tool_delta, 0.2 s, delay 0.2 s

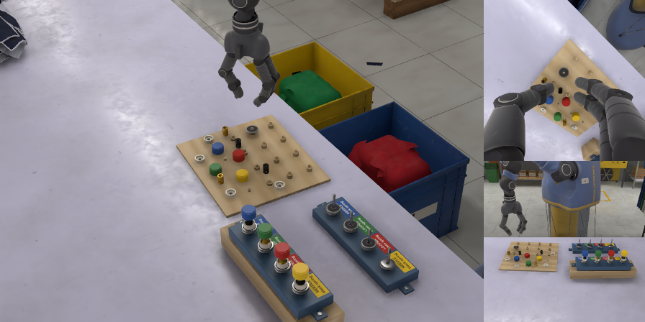R -29 1090 1634, 1 100 -2, 90 -2 -44, 36, tips 0 -30 176, 15 28 178, -15 29 178. Base. Camera 2124, -3 62 78, 100 4 0

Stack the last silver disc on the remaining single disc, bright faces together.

R504498560500501498499t500501500i500499500m500500500 B500500500
